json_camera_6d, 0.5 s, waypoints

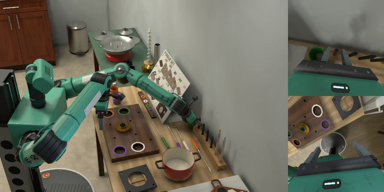R -188 107 1578, -2 81 58, -4 58 -81, 110. L 311 147 1907, 66 46 59, 30 56 -77, 36. Base. Camera 1309, 2 -81 -58
{"right": {"position": [-0.188, 0.107, 1.578], "rotation": [0.999, 0.038, -0.022, -0.040, 0.581, -0.813], "gripper": 0.110}, "left": {"position": [0.311, 0.147, 1.907], "rotation": [0.689, -0.686, -0.233, 0.297, 0.561, -0.773], "gripper": 0.036}, "base": [0.000, 0.000, 0.000]}

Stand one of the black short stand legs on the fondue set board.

{"right": {"position": [-0.187, 0.107, 1.578], "rotation": [0.999, 0.037, -0.023, -0.040, 0.581, -0.813], "gripper": 0.110}, "left": {"position": [0.312, 0.147, 1.907], "rotation": [0.689, -0.686, -0.233, 0.297, 0.561, -0.773], "gripper": 0.000}, "base": [0.000, 0.000, 0.000]}
